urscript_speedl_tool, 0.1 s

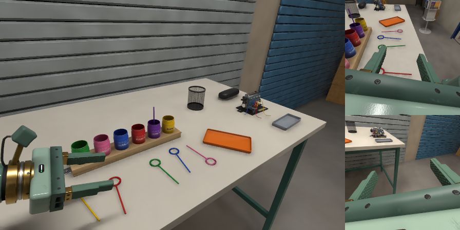R 737 276 173, -10 11 99, 93 -34 13, 110. L -134 293 311, 83 26 49, 45 18 -87, 65. Camera 407, 2 45 89, 100 -4 0

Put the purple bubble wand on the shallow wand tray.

speedl(in_tool([-0.001, 0.000, 0.005, 0.00, 0.00, 0.00]), a=5) # right
rq_move(0) # right
speedl(in_tool([0.113, -0.142, 0.147, 0.31, -0.32, -0.33]), a=5) # left
rq_move(140) # left
